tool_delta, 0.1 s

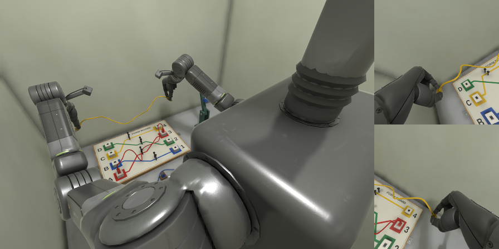R -89 450 778, -3 100 -1, -54 -1 84, 1, tips 15 35 124, 16 58 125, 7 45 63, -10 43 56, -22 42 51. L -440 450 548, 3 100 2, 54 0 -84, 1, tips 16 -36 124, 16 -59 125, 7 -45 63, -11 -43 56, -22 -42 51. Base. Camera 674, 1 63 78, 100 -1 0

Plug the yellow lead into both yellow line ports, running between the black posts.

R500506504501500500499t501514495i502488496m500500500r500500500l500500500 L500494504499500500499t501488496i502512496m500500500r500500500l500500500
